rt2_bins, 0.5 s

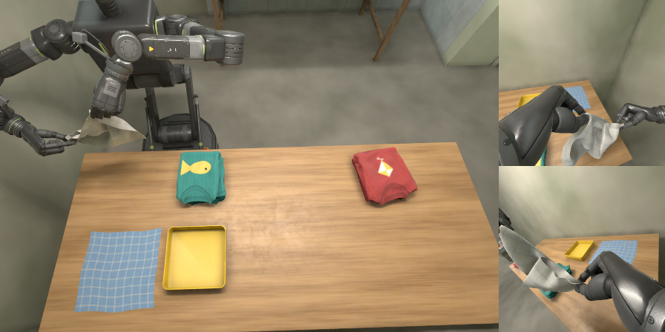R 466 -142 280, -20 84 -50, 97 23 0, 0, tips 13 39 125, 17 51 126, 6 45 63, -10 43 56, -22 42 51. L 467 18 432, -1 -64 -77, -100 3 0, 0, tips 17 -44 124, 16 -55 127, 6 -45 63, -10 -43 56, -22 -42 51. Base. Camera 969 443 1074, -42 2 -91, 7 100 -1

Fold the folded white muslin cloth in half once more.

0 128 129 128 128 128 128 255 128 128 128 128 128 128 128 128 128 128 128 128 128 128 128 128 128 128 128 128 128 255 128 128 128 128 128 128 128 128 128 128 128 128 128 128 128 128 128 128
